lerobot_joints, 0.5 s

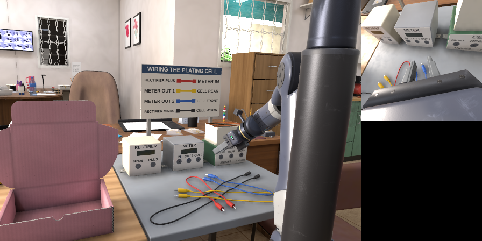R joints 29 22 87 53 52 -82, 575 -121 114, 67 35 -65, 45 -89 -2, 31. Torso joints 246. Base. Camera -258 402 396, 90 -39 -18, -39 -92 3
{"j1.pos": 28.7, "j2.pos": 22.1, "j3.pos": 87.4, "j4.pos": 53.2, "j5.pos": 52.2, "j6.pos": -81.9, "grip.pos": 28, "t1.pos": 245.8, "forward.pos": 0.0, "left.pos": 0.0, "turn_left.pos": 0.0}

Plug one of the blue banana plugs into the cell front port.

{"j1.pos": 28.7, "j2.pos": 21.6, "j3.pos": 86.7, "j4.pos": 52.5, "j5.pos": 52.9, "j6.pos": -80.8, "grip.pos": 28, "t1.pos": 218.4, "forward.pos": 0.0, "left.pos": 0.0, "turn_left.pos": 0.0}
